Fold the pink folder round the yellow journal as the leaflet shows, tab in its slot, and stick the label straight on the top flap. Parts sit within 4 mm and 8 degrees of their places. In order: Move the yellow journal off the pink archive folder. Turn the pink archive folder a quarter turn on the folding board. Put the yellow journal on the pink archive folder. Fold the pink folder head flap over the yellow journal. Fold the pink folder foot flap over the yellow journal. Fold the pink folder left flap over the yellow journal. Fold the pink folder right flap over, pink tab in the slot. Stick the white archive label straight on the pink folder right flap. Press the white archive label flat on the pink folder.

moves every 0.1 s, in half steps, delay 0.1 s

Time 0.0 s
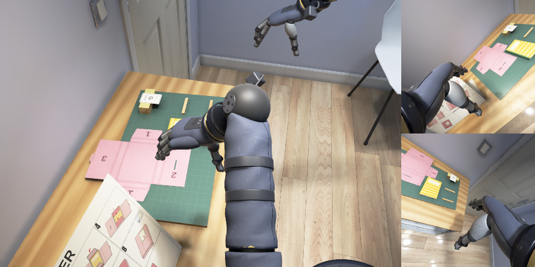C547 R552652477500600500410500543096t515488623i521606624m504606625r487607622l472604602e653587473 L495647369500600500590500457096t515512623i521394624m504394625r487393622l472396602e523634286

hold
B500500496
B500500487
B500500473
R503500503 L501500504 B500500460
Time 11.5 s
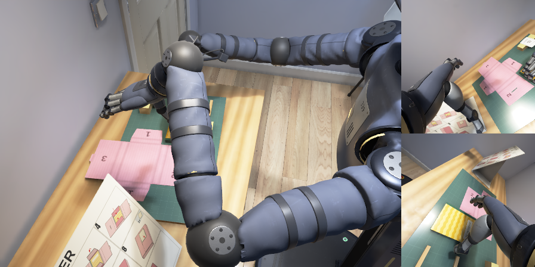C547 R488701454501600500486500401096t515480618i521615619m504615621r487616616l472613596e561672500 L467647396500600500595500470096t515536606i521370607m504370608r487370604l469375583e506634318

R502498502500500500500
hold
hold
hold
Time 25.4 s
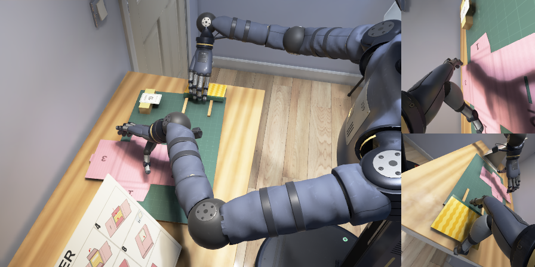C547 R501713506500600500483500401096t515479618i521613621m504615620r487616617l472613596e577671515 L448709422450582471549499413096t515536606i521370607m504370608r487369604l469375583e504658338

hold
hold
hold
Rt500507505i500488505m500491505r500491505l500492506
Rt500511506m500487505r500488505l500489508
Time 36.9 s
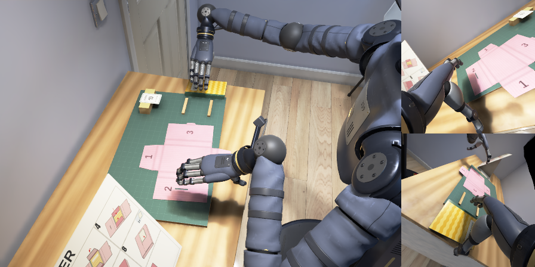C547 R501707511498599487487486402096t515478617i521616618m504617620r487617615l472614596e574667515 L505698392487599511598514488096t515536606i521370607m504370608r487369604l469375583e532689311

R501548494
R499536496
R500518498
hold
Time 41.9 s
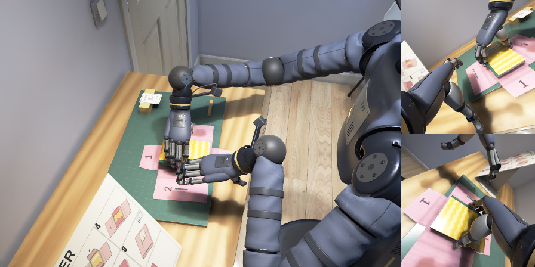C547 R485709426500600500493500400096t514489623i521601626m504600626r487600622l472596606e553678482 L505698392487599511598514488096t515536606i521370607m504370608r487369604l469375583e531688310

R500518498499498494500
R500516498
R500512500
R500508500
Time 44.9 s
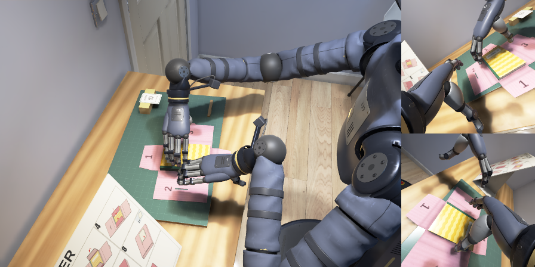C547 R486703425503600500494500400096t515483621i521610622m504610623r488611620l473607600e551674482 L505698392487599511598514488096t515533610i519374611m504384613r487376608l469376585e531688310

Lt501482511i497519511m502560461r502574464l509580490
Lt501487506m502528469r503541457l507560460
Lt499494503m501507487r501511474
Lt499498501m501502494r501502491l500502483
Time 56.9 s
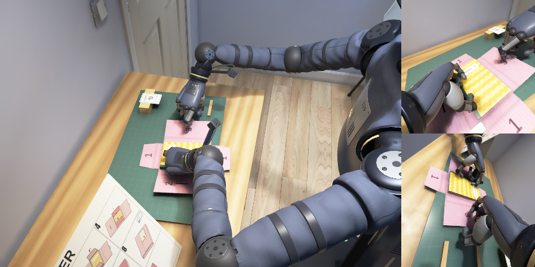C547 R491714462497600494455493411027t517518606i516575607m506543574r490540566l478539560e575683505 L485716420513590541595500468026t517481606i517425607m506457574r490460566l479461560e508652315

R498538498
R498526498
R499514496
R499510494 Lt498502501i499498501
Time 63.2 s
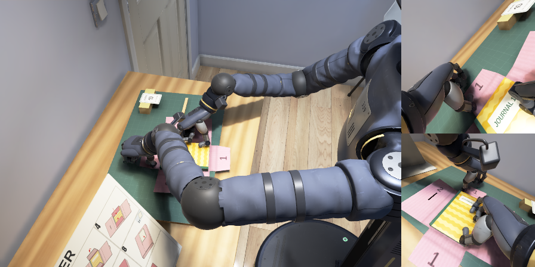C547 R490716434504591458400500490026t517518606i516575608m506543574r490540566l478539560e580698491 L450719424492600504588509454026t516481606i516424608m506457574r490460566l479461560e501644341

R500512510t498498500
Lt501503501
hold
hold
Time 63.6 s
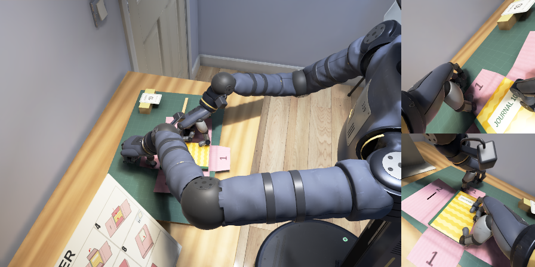C547 R490716435503591458400499490027t517518606i516576608m506543574r490540566l478539560e580698492 L450719424492600504588509454026t516482607i516424608m506457574r490460566l479461560e501644341

hold
R500492502t495490508i498511510
R502472498t493484515i498516517
R500466492t499487514i500513515
R502474487t502496507i501503507 Lt502502501
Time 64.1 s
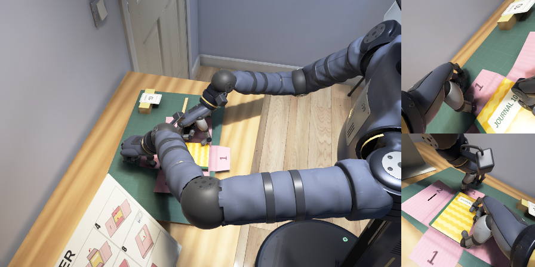C547 R490713435504591458400500491041t512509616i514586619m506543574r490540566l478539560e579697492 L450719425492600504588509454027t516482607i516424608m506457574r490460566l479461560e501644341

R500484488t504502502i501498501
R500494492i500498499
Rt501500500
Ri500500499
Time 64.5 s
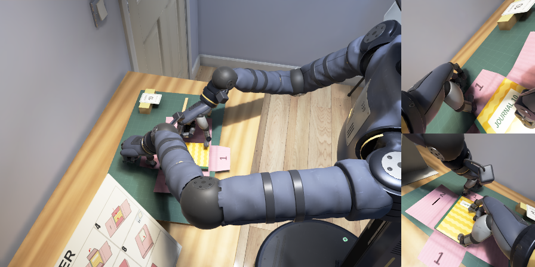C547 R490709432504591458400500490046t515505623i515589625m506543574r490540566l478539560e578696492 L450719425492600504588509454027t516482607i516424608m506457574r490460566l479461560e501643341

Lt502501500
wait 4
R498502500
hold
hold
R500512508498502502500
R499522515499502504500 Lt501501501
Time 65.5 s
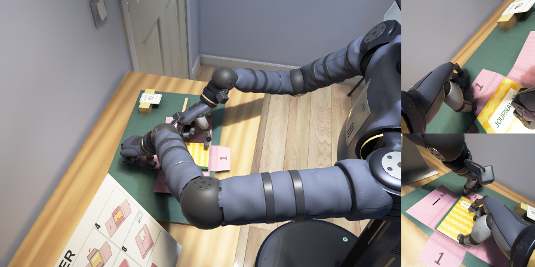C547 R490709432504591458400500490047t515504623i515589624m506543574r490540566l478539560e578696491 L450719424492600504588509454027t516482606i516424608m506457574r490460566l479461560e501643341

R500522512
R499518504
Rt498500501
R500514500
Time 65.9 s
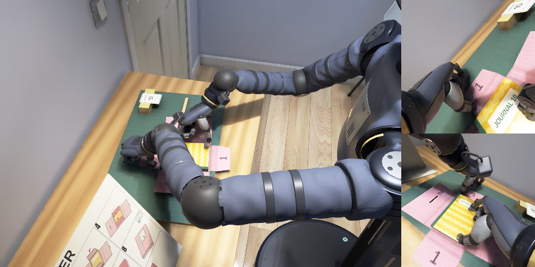C547 R490712434502590457400498491047t517504623i515589624m506543574r490540566l478539560e580698492 L450719425492600504588509454026t516482606i516424608m506457574r490460566l479461560e501644341

R500514502t496500501
R501514504t497499500
R499514506
R500514508 Lt502501501
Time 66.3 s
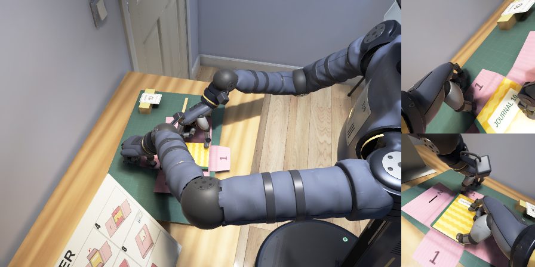C547 R490712435502590457400498491047t519505624i515589624m506543574r490540566l478539560e580697492 L450719425492600504588509454026t516482606i516424608m506457574r490460566l479461560e501644341

Rt493499500
Rt489499500
Rt488499500
Rt487499499 Lt501502501
hold
Rt490498499
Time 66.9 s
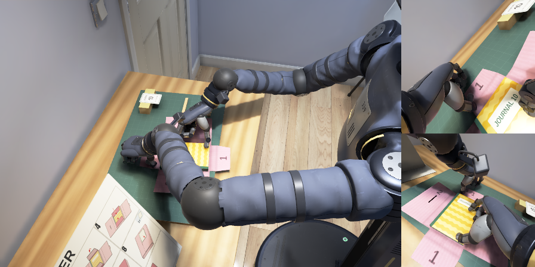C547 R490712435502590457400498492047t519505623i515589624m506543574r490540566l478539560e580697493 L450719424492600504588509454026t517481606i516424608m506457574r490460566l479461560e501644341

hold
Rt492498500
R503510504t492498500
R516498501
R531484492504498501500t493497500
R539480472515494501500t496497499 Lt501502501
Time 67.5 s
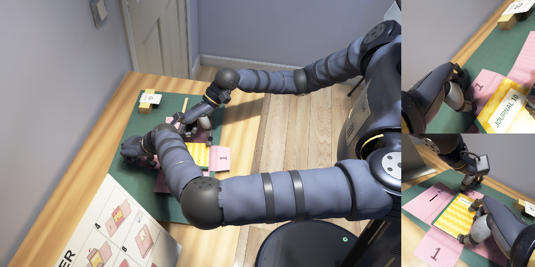C547 R493711435503591458400499492048t513503623i515589624m506543574r490540566l478539560e581697493 L450719425492600504588509454027t516482606i516424608m506457574r490460566l479461560e501644341

R541482449524490499500t502500500
R531488433530488498500t504502500
R520494425532486498500
R509506423530486498500
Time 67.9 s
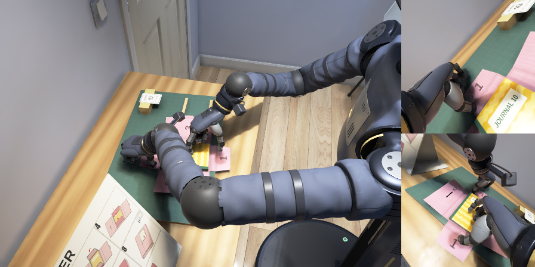C547 R501708424505597476401501484048t514503623i515589624m506543574r490540566l478539560e577697491 L450719425492600504588509454027t516482607i516424608m506457574r490460566l479461560e501644341

R504516430528488498500 Lt501501501
R502524459518494498500
R500526488
R499524504 Lt501501501
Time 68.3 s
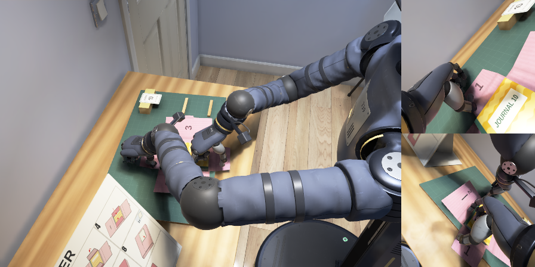C547 R502711413507600493403505478047t515504623i515589624m506543574r490540566l478539560e567695481 L450719424492600504588509454027t516482606i516424608m506457574r490460566l479461560e501643341

R498514509
R498508509
R498504509
R500502510
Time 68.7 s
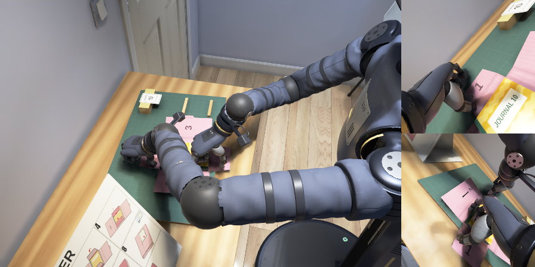C547 R502714414507599493403505478047t515504623i515589624m506543574r490540566l478539560e569696481 L450719425492600504588509454027t516482606i516424608m506457574r490460566l479461560e501644341

R500500510
R499500506
hold
hold
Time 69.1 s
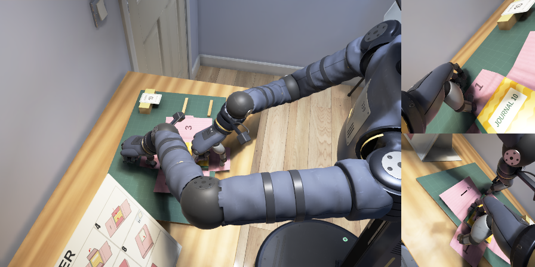C547 R502714416507599492403505478047t515504623i515589624m506543574r490540566l478539560e570696483 L450719425492600504588509454027t516482606i516424608m506457574r490460566l479461560e501644341

R499502504
R497502507
Ri499500500
R498500502
hold
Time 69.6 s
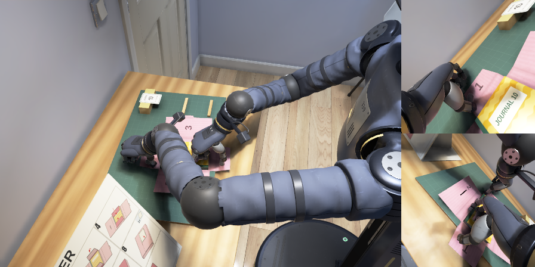C547 R502714417507599492403505478047t515504623i515589624m506543574r490540566l478539560e570696483 L450719425492600504588509454027t516482606i516424608m506457574r490460566l479461560e501644341

hold
R498502502
hold
Lt502501501
hold
R498500500t500502498i500497495
R499496496t500507492i501488483
R498490492t500511484
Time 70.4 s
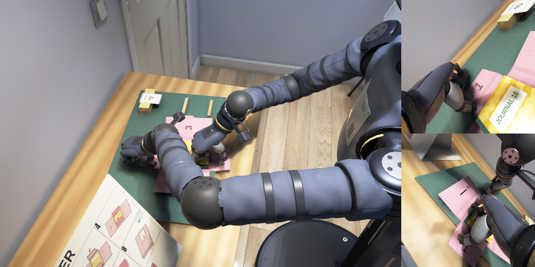C547 R502714417507599492403505478044t515506622i515586621m506543574r490540566l478539560e570696483 L450719424492600504588509454026t516482606i516424608m506457574r490460566l479461560e501644341

R498478490t501511486i501496492
R495468497t499505498i500498501m500500499r500500499 L500510498
R485472517492502500500t500500498i500498499m501500500r500501500 L500500498499498496500
R477482537482506500500t500503497i500499499m500500499 L502490498496498493500
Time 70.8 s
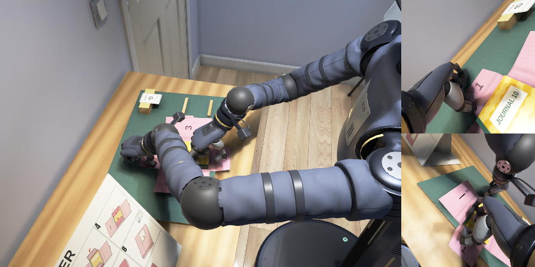C547 R502708416507599492403505478028t516517610i516577610m506543574r490540566l478539560e568694482 L450719424493600504588508454026t517481606i516424608m506457574r490460566l479461560e501644341

R473494548477510498500t501511494i501494497m500500498r500500498l500500498 L504480491494500489500t500501501
R471502551475510499500t500500499i500499499m500500501r500499500l501500500 L508472480491500485500t499500500e499464494
R471506551476508501500t500497501i500501500m500500501 L509474474490500482500t498499499
R471512551478508500500t500495501r500500501l500500501 L507478474491500484500
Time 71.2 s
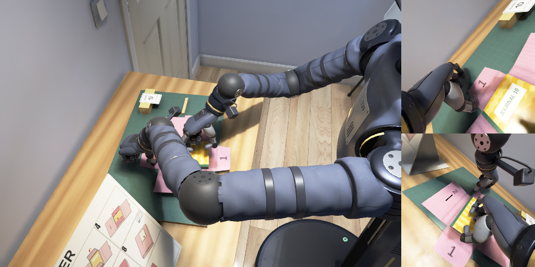C547 R495707425507596474401503484022t516521606i517573607m506543574r490540565l479539559e572695487 L451715421502600498589497454027t517482607i516424608m506457574r490460566l479461560e501639340

R473520546478510500500 L505488485494500489500
R475524540478510500500
R487516525486506501500
hold
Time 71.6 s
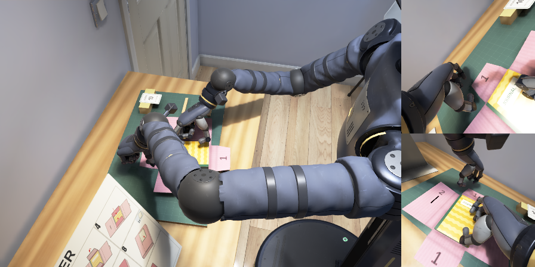C547 R490711434505591458400501490026t516518606i516575608m506543574r490540566l478539560e578696491 L453713418509599495588489454026t516481606i516424608m506457574r490460566l479461560e501636339

hold
hold
hold
hold
R502500500
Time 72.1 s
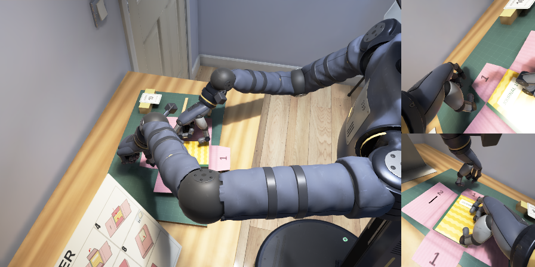C547 R490711434504591458400500490026t516518606i516575608m506543574r490540566l478539560e579697491 L453712418509599495588489454026t516481606i516424608m506457574r490460566l479461560e501636339

hold
hold
hold
R507502515503510504500 L492512522506500511500
R516506531507518505500 L488526541512500520500
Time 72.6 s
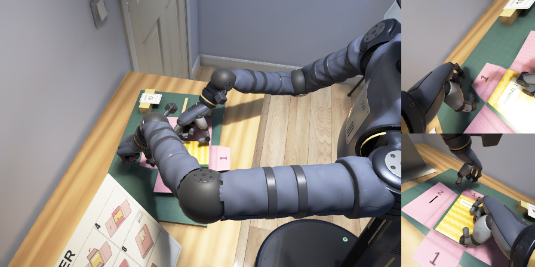C547 R490711434504591458400500490026t516518606i516575608m506543574r490540566l478539560e579697491 L453712418509599495588489454026t516481606i516424608m506457574r490460566l479461560e501636339

R520510539507522505500 L492530532513500522500
R516512538505522503500 L498526511510500520500
R511520524504514501500 L502520500507500513500
R504528511 L502516498
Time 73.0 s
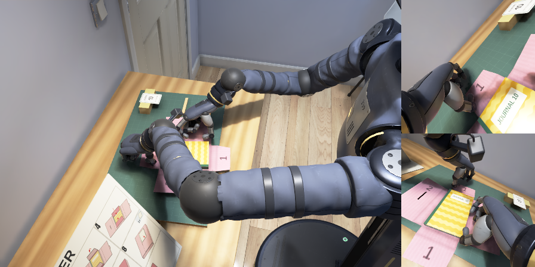C547 R493713442495592462400497506026t516518606i516575608m506543574r490540566l478539560e586699494 L450718425494600503589506454026t516481606i516424608m506457574r490460566l479461560e501642341

R500526502
R498520498
R497508495 L498510498
R498502490 Lt501501501
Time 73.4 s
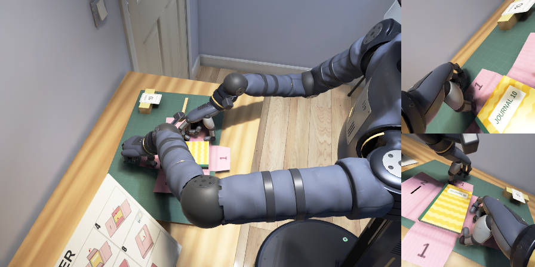C547 R493718443494593463400497508026t516518606i516575608m506543574r490540566l478539560e589700493 L450719424492600504589509454026t515481606i516424608m506457574r490460566l479461560e501643341

R498500490
R498502492 Lt501501501
hold
R498500500
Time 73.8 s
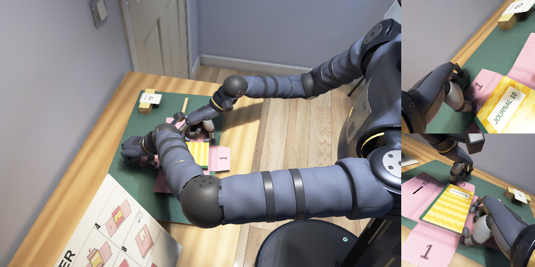C547 R493718441494593463400497508026t516518606i516575608m506543574r490540566l478539560e589701492 L450719424492600504589509454026t516481606i516424608m506457574r490460566l479461560e501643341

R497496505
R498490509 Lt501501501
R499480504
R497470495498498500500 L500508500
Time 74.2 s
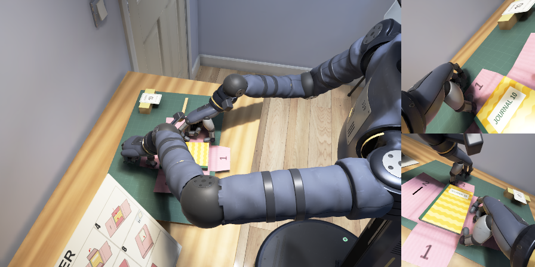C547 R493717442494593463400497508026t516518606i516575608m506543574r490540566l478539560e588700493 L450719424492600504589509454026t516481606i516424608m506457574r490460566l479461560e501643341

R492478479496490499500 L500500498499500496500
R486492470495482497500 L500490498496500493500
R482498469495478495500 L502480489494500489500
R484496471493478495500 L506476478491500485500e497470496
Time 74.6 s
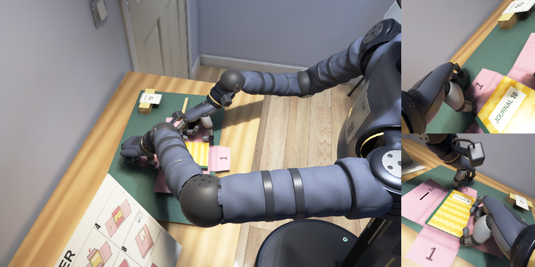C547 R492713438498592461400498501026t516518606i516575608m506543574r490540566l478539560e584699492 L450718424495600503589505454027t517482607i516424608m506457574r490460566l479461560e501642341

R492496481 L509480474490500482500t499500499e499472494
L509482476490502482500e500480492
R500500498 L505486485e499488496
L501496496497500496500e502494498
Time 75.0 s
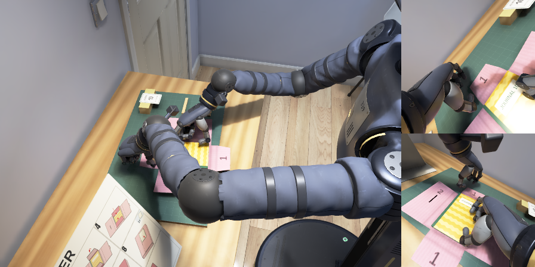C547 R490712434504591458400500491026t516518606i516575608m506543574r490540566l478539560e580697491 L452714419508600496588491454027t516482606i516424608m506457574r490460566l479461560e501636340

R500500500500498500500
hold
hold
R500506500
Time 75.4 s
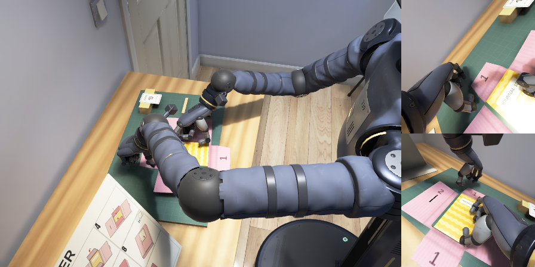C547 R490713434504591458401500490026t516518606i516575608m506543574r490540566l478539560e580697491 L453714418509599495588489454027t516482606i516424608m506457574r490460566l479461560e501636340

R500514500 L502502500
R500520500 L504514499
R500520500 L506526499
R500516500 L504530501
